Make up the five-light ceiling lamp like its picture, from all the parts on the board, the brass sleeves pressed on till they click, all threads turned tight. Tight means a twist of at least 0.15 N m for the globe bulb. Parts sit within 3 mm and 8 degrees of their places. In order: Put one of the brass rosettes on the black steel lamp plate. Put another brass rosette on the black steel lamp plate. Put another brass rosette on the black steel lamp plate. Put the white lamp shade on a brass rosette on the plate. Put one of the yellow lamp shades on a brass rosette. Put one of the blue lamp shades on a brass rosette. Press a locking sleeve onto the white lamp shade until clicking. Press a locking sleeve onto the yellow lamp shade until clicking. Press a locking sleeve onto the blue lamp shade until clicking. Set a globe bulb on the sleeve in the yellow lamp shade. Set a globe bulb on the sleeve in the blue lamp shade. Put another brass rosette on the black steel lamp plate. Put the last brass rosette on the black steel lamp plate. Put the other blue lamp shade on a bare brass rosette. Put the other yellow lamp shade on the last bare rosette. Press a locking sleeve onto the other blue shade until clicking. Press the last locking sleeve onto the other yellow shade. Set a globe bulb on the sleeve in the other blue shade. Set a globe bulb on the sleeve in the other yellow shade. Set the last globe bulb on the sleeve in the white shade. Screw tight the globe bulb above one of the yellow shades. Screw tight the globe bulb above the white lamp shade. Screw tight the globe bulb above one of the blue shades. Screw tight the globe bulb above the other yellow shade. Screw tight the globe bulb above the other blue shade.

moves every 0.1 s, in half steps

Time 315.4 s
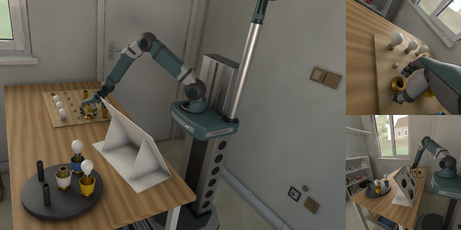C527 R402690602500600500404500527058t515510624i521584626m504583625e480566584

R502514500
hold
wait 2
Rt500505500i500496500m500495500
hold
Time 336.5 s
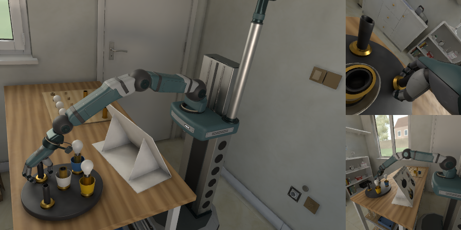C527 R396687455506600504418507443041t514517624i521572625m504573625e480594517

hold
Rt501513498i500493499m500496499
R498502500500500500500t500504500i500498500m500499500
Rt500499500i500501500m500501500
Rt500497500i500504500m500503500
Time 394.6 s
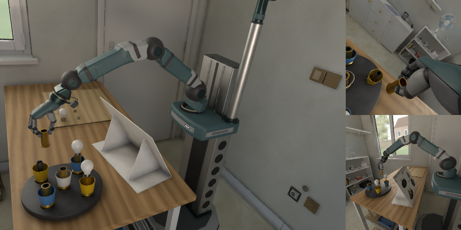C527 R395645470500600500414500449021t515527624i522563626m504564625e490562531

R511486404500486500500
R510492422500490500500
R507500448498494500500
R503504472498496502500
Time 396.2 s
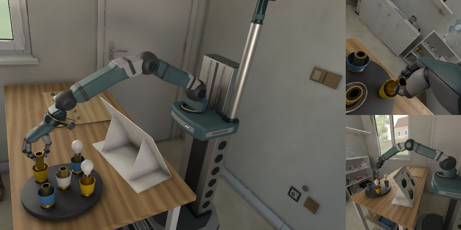C527 R397662455500600500418500443021t516527625i522563626m504563625e486575521

R500554502
R500540500
R500528500
R500512500
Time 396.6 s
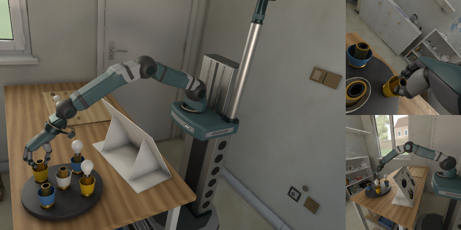C527 R397670455500600500418500443021t515527624i522563626m504564626e484580520

R500504500
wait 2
Rt501511498i499492498m500497499
Rt500504499i500497499m500499499
Rt500499500i500501500m500501500
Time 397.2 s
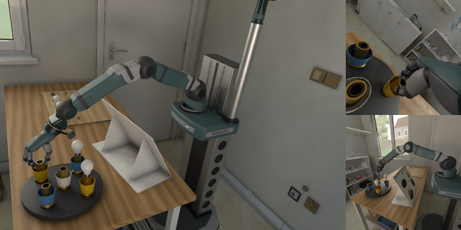C527 R397670455500600500418500443022t515526625i522563626m504564625e484580520

Rt500497500i500503500m500503500
Rt500495500i500505500m500505500
Ri500507500m500506500
Rt500499500i499505500m500504500
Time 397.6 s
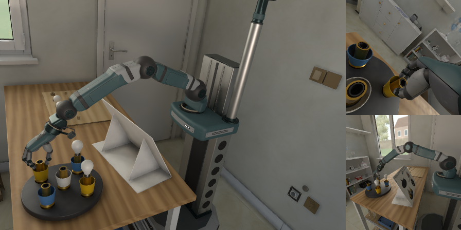C527 R397670455500600500418500443033t515522625i522570626m504570625e484580520

Rt500501500i499502500m500501500
R500498500
R500488502500500500500
R500476502t500501500
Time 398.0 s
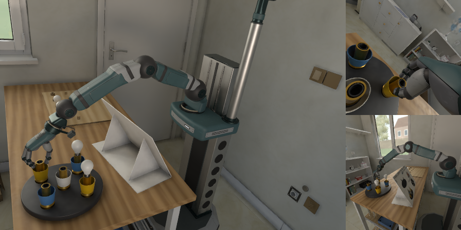C527 R397668455500600500418500443032t515523625i521570626m504570625e484580520

R500472502
R500472502
R500484502
R500494500
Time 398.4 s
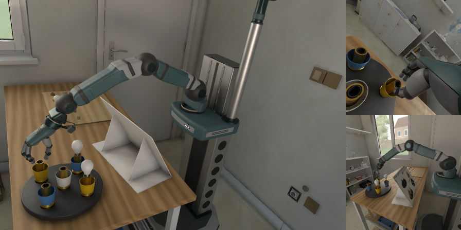C527 R397664455500600500418500443031t515524625i521570626m504570625e485577521

R500500500
hold
Rt500506500i500493500m500495500
hold
Ri500492500m500495500
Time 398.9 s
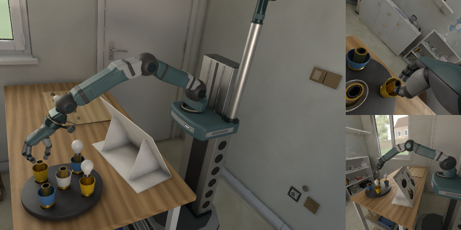C527 R397664455500600500418500443023t515528625i521565626m504566626e485577521

Rt500505500i500495499m500495500
Rt500503499i500496499m500498499
Rt500507498i500494498m500497499
Rt500502500i500499500m500499500
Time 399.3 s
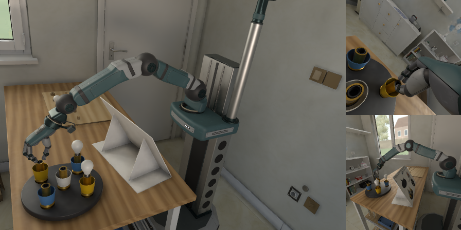C527 R397664455500600500418500443013t515533624i521559625m504562625e485577521

R500506500t500505499i500497499m500498500
R500514500t501508498i500495499m500497499
R500520500t500498500i500503500m500499500
R500522500i500504501
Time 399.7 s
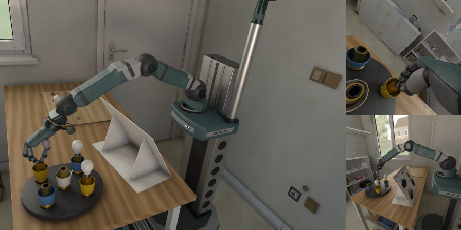C527 R397665455500600500418500443003t516539623i521555624m504559624e485578521

R502530502t499494502i500507502m500502502
R502534502t499494502i500507502
R502522502t499493503i500509503
R502506502t499492503i500509503m500504503
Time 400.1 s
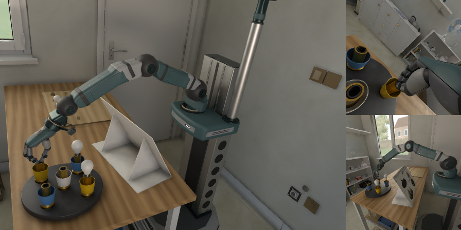C527 R397665455499600499418499443005t516538623i521556624m504559624e485578521

R502496502t499490503i501510503
R502490502t499490502
R502490502t500491501i500499499m500504501
R500494500t500501499i500496499m500500499
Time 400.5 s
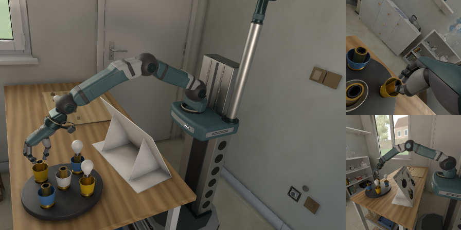C527 R397664455500600500418500443020t514529625i521565626m504563627e485577521

Rt501504499i500496499m500498499
Rm500498499
Rt500496500i500505500m500505500
Rt500490500i500511500m500511500
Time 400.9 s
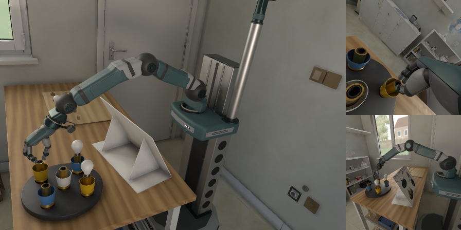C527 R397664455500600500418500443016t515531625i521562625m504562626e485577521

hold
hold
hold
hold
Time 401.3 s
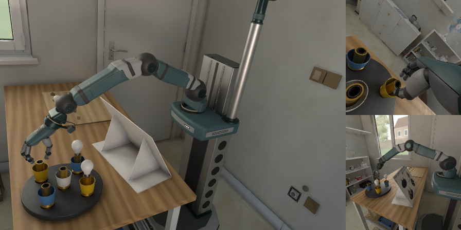C527 R397664455500600500418500443036t515522625i521572626m504572626e485577521

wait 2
R500502500
R500512500
R500524500
R500528500
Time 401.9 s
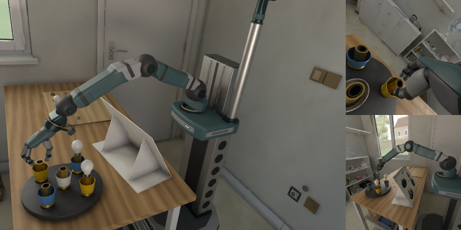C527 R397667455500600500418500443036t515522625i521572626m504572626e485578521

R500526500
R500516500
hold
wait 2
Rt500506500i500495500m500494500
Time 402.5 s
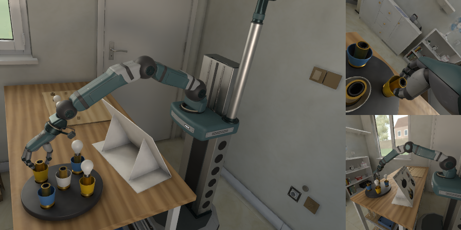C527 R397670455500600500418500443036t515522625i521572626m504572626e484580520

hold
Rt500506500i500494500m500494500
Rt500505500i500494500m500494500
Rt500500499i500494500m500494500
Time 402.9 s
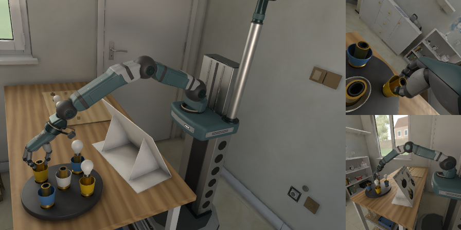C527 R397670455500600500418500443024t515527625i521566626m504566626e484580520

Rt500502499i500499499m500498499
Rt501508498i499497499
Rt501514497i499495498m500498498
Rt501515496i499492498m500496498
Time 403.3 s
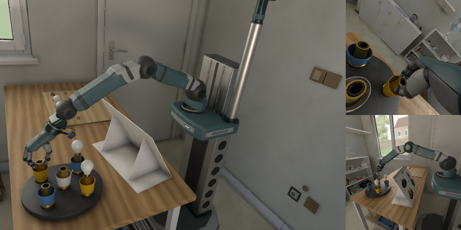C527 R397670455500600500418500443022t515528624i521565625m504565626e484580520

Rm500495498
hold
hold
R500496500
R500490500
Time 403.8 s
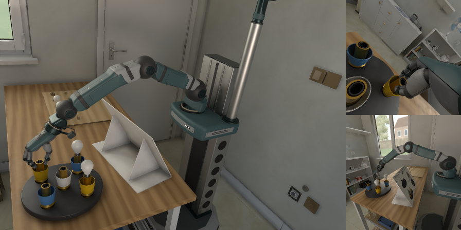C527 R397670455500600500418500443021t515529624i521565625m504565625e484580520

R500490500
R500494500
hold
hold
R500502500
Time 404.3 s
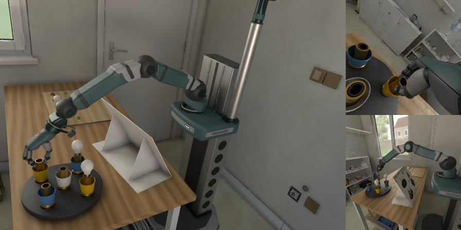C527 R397668455500600500418500443021t515529624i521565625m504565625e484579520

R500506500
R500508500
R500508500
Rt500512497
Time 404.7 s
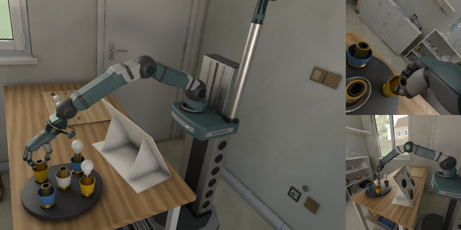C527 R397670455500600500418500443021t515529624i521565625m504565625e484580520

hold
hold
Rt500509498i500494498m501496499
Rt500503499i500498499m500499499
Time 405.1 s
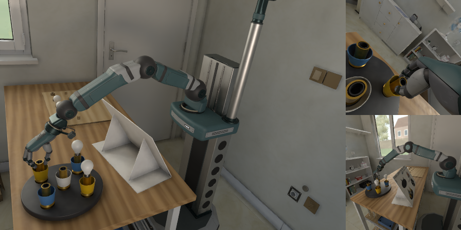C527 R397670455500600500418500443022t515528624i521565625m504565625e484580520

Rt500499500i500501500m500501500
Rt500497500i500503500m500503500
Rt500497500i500504500m500504500
hold
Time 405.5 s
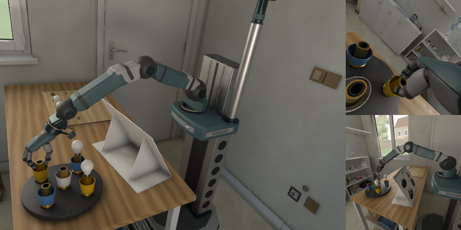C527 R397670455500600500418500443027t515525624i521568625m504568625e484580520

Rm500502500
Rm500501500
R500498502
R500488502
R500476500
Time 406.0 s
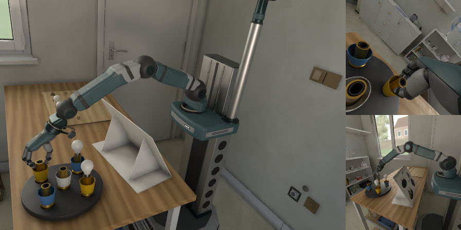C527 R397669455500600500418500443030t515524624i521569625m504570625e484579520

R500470500
R500472500
R500484500
R500494500
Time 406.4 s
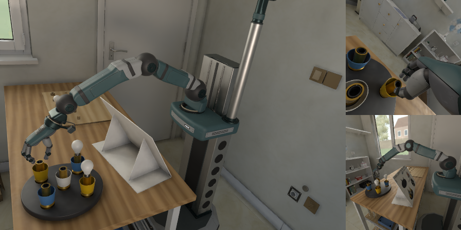C527 R397664455500600500418500443030t515524624i521570625m504570625e485577521

hold
hold
Rt500504500i500496500m500495500
hold
Rt500504500i500496500m500495500
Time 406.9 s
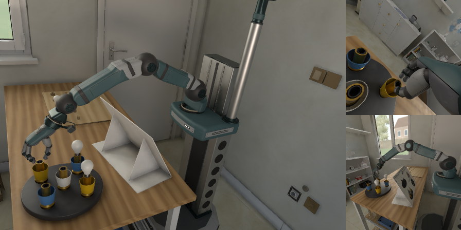C527 R397663455500600500418500443025t515527624i521567625m504566625e485577521

Rt500504500i500496500m500495500
Ri500496500
Rt500503500i500496500
Ri500499500
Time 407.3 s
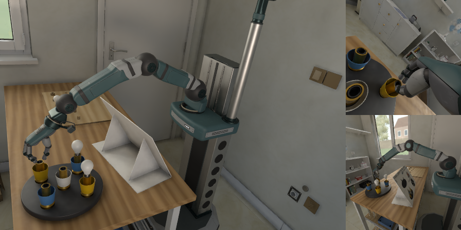C527 R397663455500600500418500443016t515531624i521562625m504561625e485577521

Rt501506499i500496499m500497499
R500502500t500501500i500499500m500499500
R500508500t500505498i500496499m500498499
R500516500t500499501i500501501m500501501
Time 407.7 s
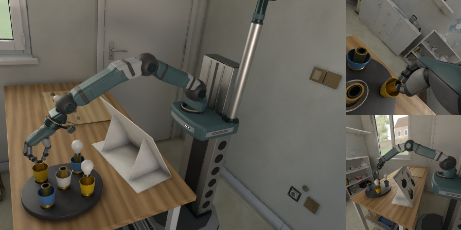C527 R397664455500600500418500443011t515534624i521560625m504560625e485577521

R500524500
R500528502m500501501
R502538502t500498501i500503501m500502501
R502544502i500504501
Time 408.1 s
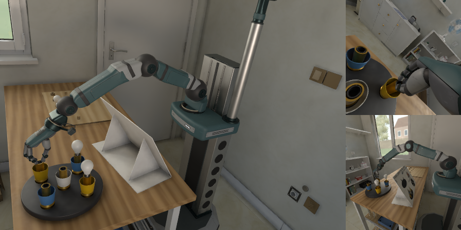C527 R396665455499600499418498443010t515533625i521557624m504558624e485578520

R502528502t500499500m500504501
R502510502i500506502
R500498502t500498500m501504502
R500488502i500506502m500504502
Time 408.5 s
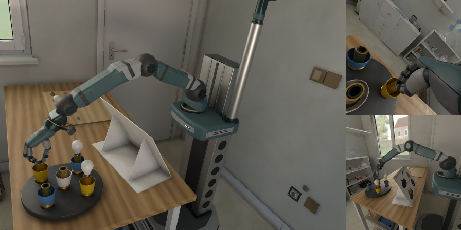C527 R397665455500600500418500443013t515533624i521560625m504561625e485578521

R500486502t500499500i500505501
Rt500501500i500499500m500499500
Rt500501500i500497499m500498499
hold
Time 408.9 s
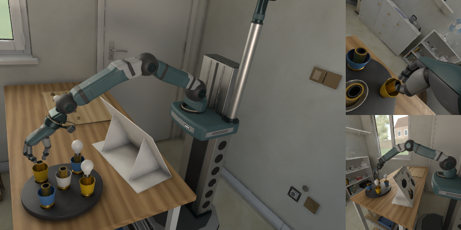C527 R397664455500600500418500443014t515533625i521562626m504562626e485577521

Rt500495500i500504499m500505499
Rt500489500i500511500m500511500
hold
Rt500493500
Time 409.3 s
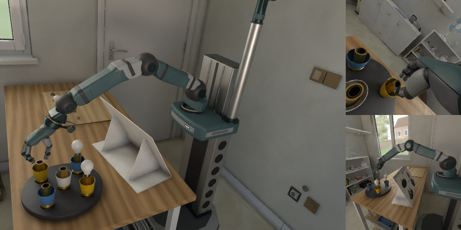C527 R397663455500600500418500443033t515523625i521571626m504571625e485577521

hold
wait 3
R500502500
R500512500
R500524500
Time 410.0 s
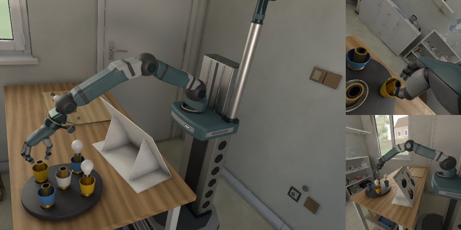C527 R397664455500600500418500443036t515522625i521572626m504572626e485577521

R500530500
R500528500
R500516500
hold
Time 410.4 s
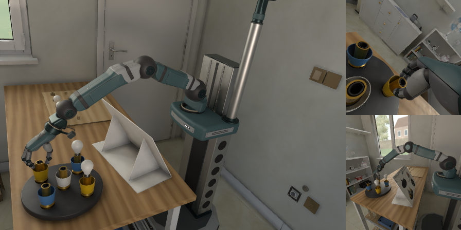C527 R397670455500600500418500443036t515522625i521572626m504572626e484580520

hold
hold
Rt500506500i500494500m500494500
hold
Rt500506500i500494500m500494500
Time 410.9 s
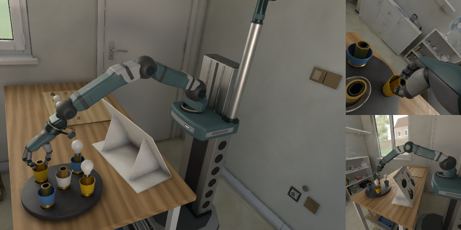C527 R397670455500600500418500443026t515526625i521567626m504567626e484580520

Rt500505500i500494500m500494500
Rt500500499i500494500m500494500
Rt500502499i500498499m500499499
Rt501507498i500496498m500499498
Rt501513497i500494497m500498498
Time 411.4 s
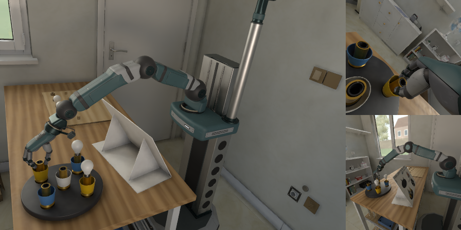C527 R397670455500600500418500443023t515527624i521565625m504565625e484580520

Rt501515497i500491498m500496499
hold
Rt501511497i499492498
hold
R500496500
R500490500
R500488500
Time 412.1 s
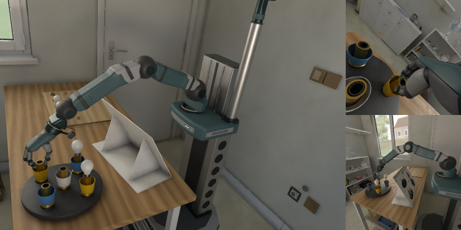C527 R397670455500600500418501443022t515528624i521564625m504564626e484580520

R500488500t501513497
Ri500491498
Rm500495498
hold
Rt501507498i499496498m500498499
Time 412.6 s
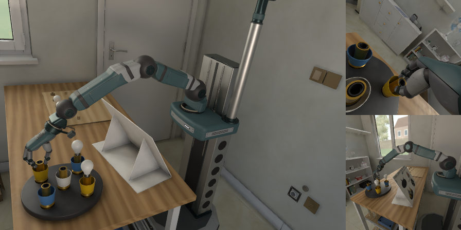C527 R397669455500600500418500443021t515528624i522564626m504564625e484579520

Rt500501500i499500500m500501500
Rt500498500i500503500m500503500
Rt500496500i500505500m500505500
Rt500491500i500511500m500511500
